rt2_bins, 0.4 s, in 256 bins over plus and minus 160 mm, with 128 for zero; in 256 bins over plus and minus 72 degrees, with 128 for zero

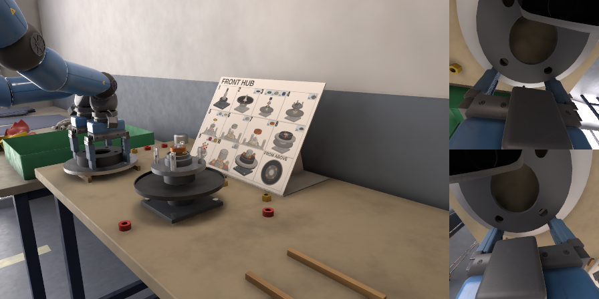R 499 134 39, -1 1 -100, 100 1 -1, 94. L 497 266 39, 0 -1 -100, -100 -2 0, 94. Base. Camera 118 -850 341, 62 74 -26, 76 -65 -2

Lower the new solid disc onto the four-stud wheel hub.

0 128 130 151 128 128 128 1 128 126 152 128 128 128 1 128 128 128
